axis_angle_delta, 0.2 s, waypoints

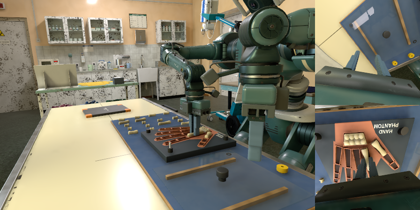R 401 31 777, 0 0 -100, -18 98 -1, 10. L 488 384 869, 0 0 -100, -72 -69 0, 46. Base. Camera 783 657 1034, -35 -91 -21, -93 37 -4

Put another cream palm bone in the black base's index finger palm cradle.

right gripper: 2.5
left position: 0.0 0.0 0.0
